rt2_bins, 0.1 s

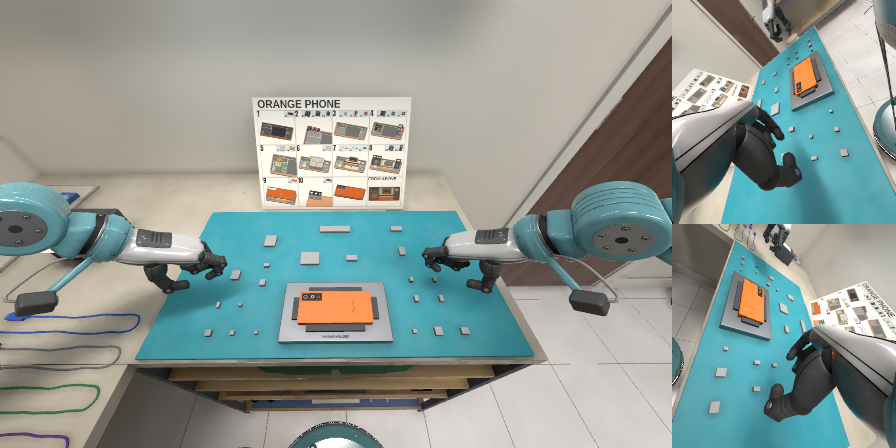R 390 -213 93, 0 0 -100, 53 85 0, 27, tips 16 17 107, 16 77 108, 6 43 74. L 382 246 95, 0 0 -100, -43 90 0, 14, tips 17 -27 106, 18 -67 108, 6 -43 74. Base. Head 0 46. Camera 167 0 468, 70 0 -72, 0 -100 0

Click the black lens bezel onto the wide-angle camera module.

0 127 120 129 127 128 136 182 128 128 128 128 128 128 128 128 128 128 128 128 128 128 128 219 128 128 128 128 128 128 128 128 128 128 128 128 128 128
